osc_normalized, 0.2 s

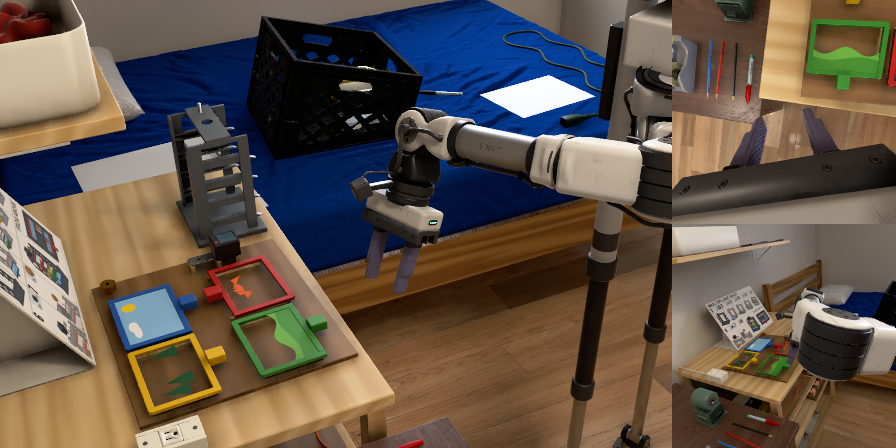R 664 -196 150, 39 2 -92, 1 -100 -2, 48. Base. Camera 1382 549 878, -55 -65 -52, -74 67 -5

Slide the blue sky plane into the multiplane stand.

[0.118, -0.272, -0.079, 0.000, -0.072, -0.071, 0.14, 0.000, 0.000, 0.000]
